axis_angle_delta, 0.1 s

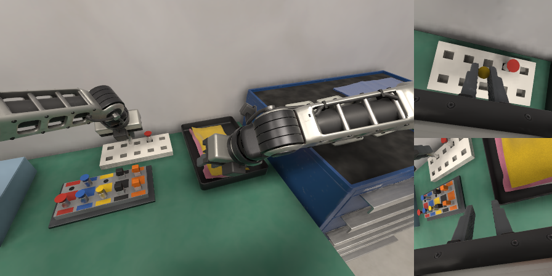R 411 -139 130, 56 32 -76, -5 -91 -42, 29. L 653 48 85, 55 -3 -84, -6 -100 0, 17. Base. Head -20 40. Camera 120 -29 467, 72 -26 -64, -34 -94 0

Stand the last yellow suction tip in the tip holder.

right position: 0.0 0.0 0.1
left position: -2.7 1.8 0.1; rotation: 0.01 0.98 0.22 0.4; gripper: 0.0
base: 0.0 0.0 0.0
